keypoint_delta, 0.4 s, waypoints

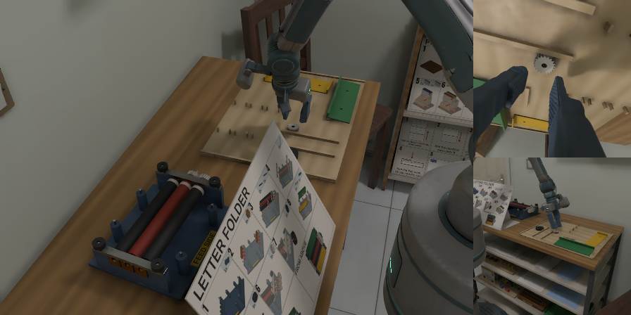R 120 760 1067, 12 93 35, -93 -3 38, 35. Base. Camera 816, -2 65 76, 100 3 0

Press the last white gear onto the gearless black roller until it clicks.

R501530500 B500500500
